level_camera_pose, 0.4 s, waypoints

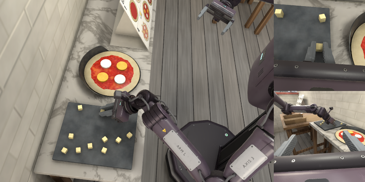R 385 691 784, -58 7 -81, -82 -10 57, 110. L -53 873 440, -76 64 10, 13 0 99, 15. Base. Camera 905, 8 85 53, 100 -9 0
R596673446442507419418490557110 L487718360424564510513500599015 B500500500

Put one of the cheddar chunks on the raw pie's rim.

L487711360424564510513500599012
